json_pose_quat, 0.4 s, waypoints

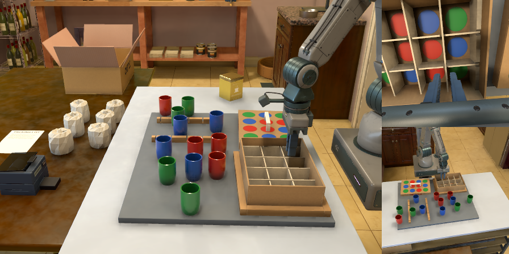R 370 128 92, 1 0 -100, 0 -100 0, 17. Base. Camera 613 1116 632, 3 -90 -43, -100 -4 0
{"arm": {"position": [0.370, 0.128, 0.092], "rotation": [0.000, 1.000, -0.001, 0.003], "gripper": 0.017}, "base": [0.000, 0.000, 0.000]}

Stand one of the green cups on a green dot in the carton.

{"arm": {"position": [0.431, 0.166, 0.130], "rotation": [0.000, 1.000, 0.003, 0.001]}}
